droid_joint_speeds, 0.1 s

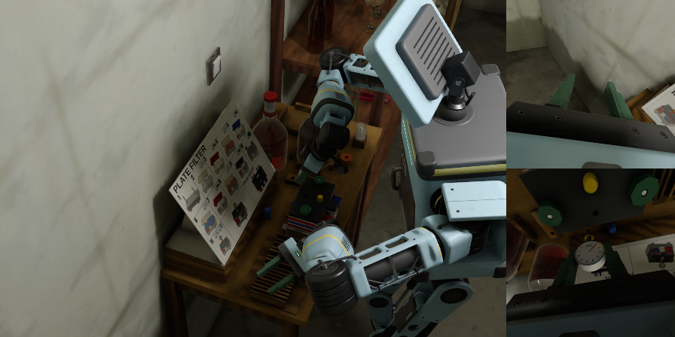R joints 80 46 -94 136 -134 97 -70, 352 -191 176, 38 -14 -91, 34 94 0, 42. L joints 93 29 -124 122 15 -112 -46, 450 220 190, 80 47 -38, 50 -86 0, 50. Torso joints 510. Base. Camera 447 1156 1544, 3 -71 -71, -100 -4 0

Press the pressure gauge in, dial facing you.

[-0.05, -0.23, -0.02, 0.04, -0.03, 0.17, 0.21, 0.70, 0.00, 0.00, 0.00, 0.00, 0.00, 0.00, 0.00, 0.54, 0.000, 0.000, 0.000, 0.00]
